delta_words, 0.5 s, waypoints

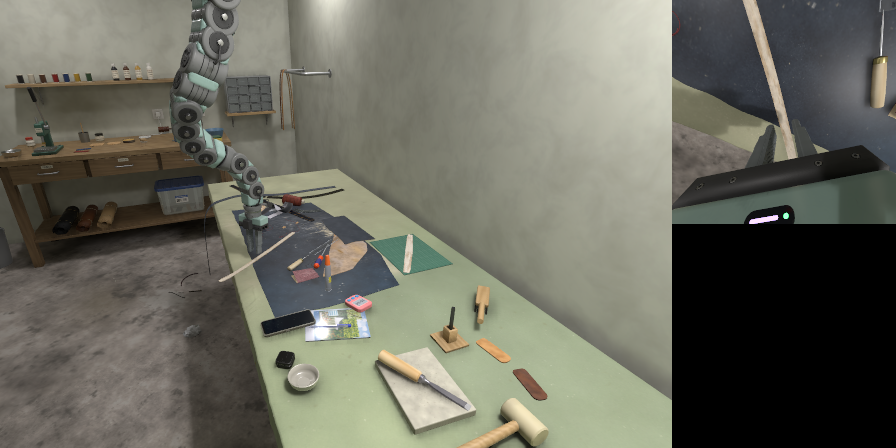R -337 725 1395, -4 100 -6, 88 0 -48, 29. Base. Camera 775, -1 41 91, 100 1 0

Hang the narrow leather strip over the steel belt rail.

R right 2 down 35 away 1 tipaway 4 tipright 2 B500500500
